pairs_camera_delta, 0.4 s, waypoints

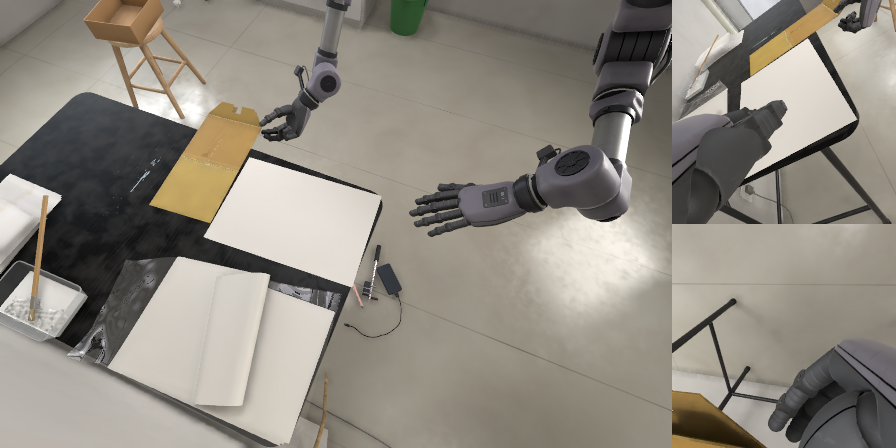R -206 -279 944, -88 42 -21, -1 44 90, 25, tips 15 27 124, 22 66 125, 5 68 125, -11 40 66, -27 37 60. L 263 -10 668, -1 44 90, 99 12 -5, 29, tips 55 -104 74, 30 -143 97, 5 -153 102, -20 -145 98, -44 -122 85. Base. Camera 726, 1 -44 -90

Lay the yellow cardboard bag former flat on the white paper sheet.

R: position x=-35 y=+17 z=-9 rotation rx=+0.0 ry=+0.1 rz=+0.0 grip=-12 thumb thumb_x=+0 thumb_y=+6 thumb_z=+0 index index_x=-1 index_y=-8 index_z=+0 middle middle_x=+0 middle_y=-7 middle_z=+0 ring ring_x=+0 ring_y=+0 ring_z=+1 little little_x=+0 little_y=+0 little_z=+0 | L: position x=+0 y=+0 z=+0 thumb thumb_x=+0 thumb_y=+0 thumb_z=+0 index index_x=+0 index_y=+0 index_z=+0 ring ring_x=+0 ring_y=+0 ring_z=+0 | base forward=+0 left=+0 turn_left=+0.0
